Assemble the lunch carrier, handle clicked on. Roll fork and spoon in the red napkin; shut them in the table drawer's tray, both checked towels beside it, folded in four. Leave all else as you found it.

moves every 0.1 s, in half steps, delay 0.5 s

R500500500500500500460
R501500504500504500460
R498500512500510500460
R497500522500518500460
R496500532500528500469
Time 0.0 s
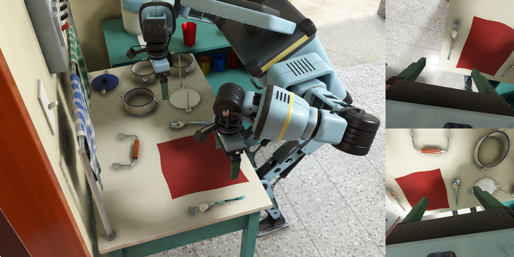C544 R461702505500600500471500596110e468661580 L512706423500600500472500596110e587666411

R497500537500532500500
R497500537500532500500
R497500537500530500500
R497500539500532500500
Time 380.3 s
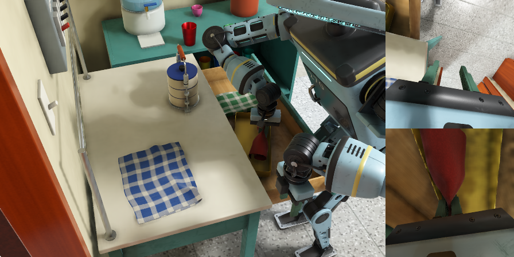C544 R556778519500600500401500513008e511702578 L555726400500600500529500404050e623664365

R494510500
R494508500
R495508503
R495508503
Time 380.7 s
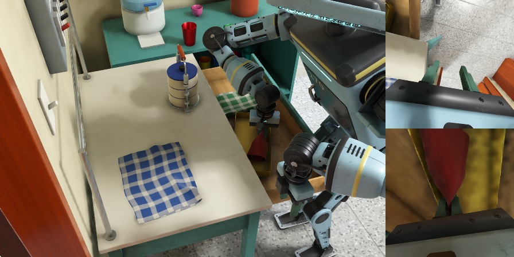C544 R555780520500600500401500513008e512703579 L555726400500600500529500404050e623664365

R494508500
R494508500
R494508500
R491508501
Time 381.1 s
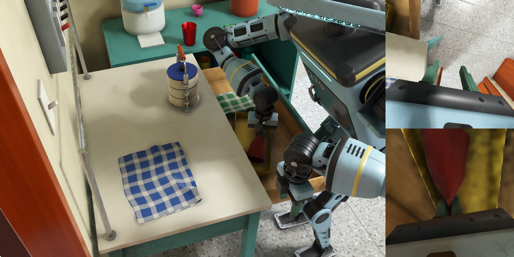C544 R554782520500600500401500513008e512703580 L555726400500600500529500404050e623664365

R491508501
R491506501
R491506501
R489504501
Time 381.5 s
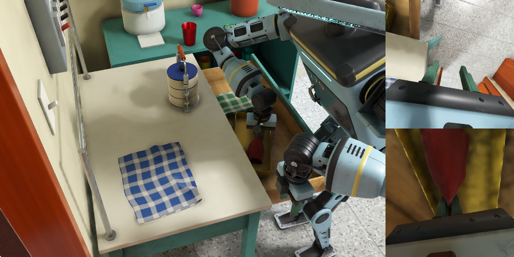C544 R553784520500600500401500513008e512704581 L555726400500600500529500404050e623664365

R489504501
R489504501
R489504501
R487504500
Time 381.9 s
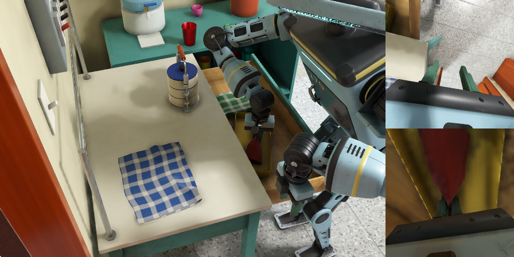C544 R551786520500600500401500513008e513704581 L555726400500600500529500404050e623664365

R502500501
R506500500
hold
hold
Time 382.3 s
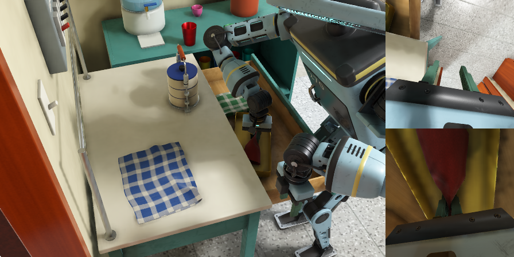C544 R549787521500600500401500513008e513703582 L555726400500600500529500404050e623664365

hold
hold
hold
R498502499
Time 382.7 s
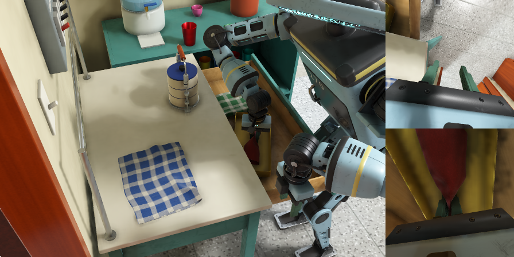C544 R548787521500600500401500513008e513703583 L555726400500600500529500404050e623664365

R494502500
R489500501
R487500502
R487502502
R487502500
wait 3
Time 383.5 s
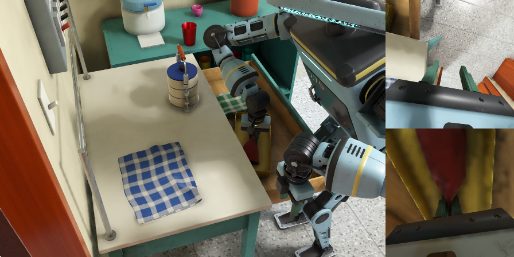C544 R547787521500600500401500513008e513703583 L555726400500600500529500404050e623664365

R500500500500500500508
hold
hold
hold
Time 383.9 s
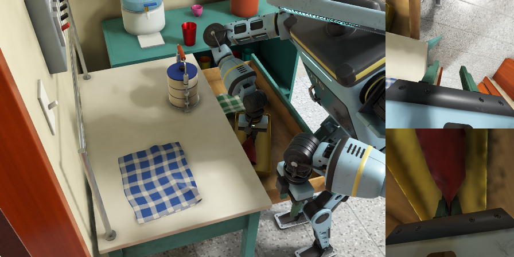C544 R545787521500600500401500513008e512702584 L555726400499600500529500404050e623664365

hold
hold
hold
hold
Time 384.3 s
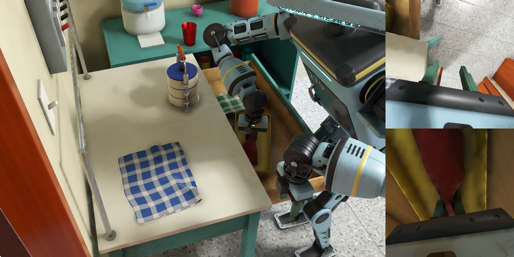C544 R545787521500600500401500513016e512702584 L555726400500600500529500404050e623664365

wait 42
R500500500500500500510
hold
R500498500
hold
hold
hold
hold
hold
hold
